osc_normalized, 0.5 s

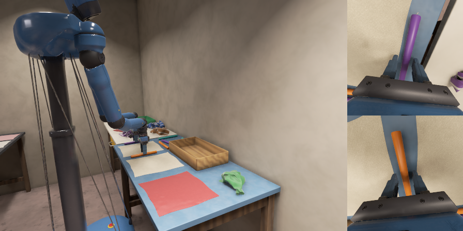R 369 135 32, 0 0 -100, -7 100 0, 40. L 370 471 32, 0 0 -100, -8 100 0, 40. Base. Camera 80 -1254 541, 36 92 -17, 93 -37 -4

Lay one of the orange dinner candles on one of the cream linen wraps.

[0.002, 0.000, -0.040, 0.000, 0.000, 0.000, 0.16, -0.001, -0.001, -0.036, 0.000, 0.000, 0.000, 0.16, 0.000, 0.000, 0.000]
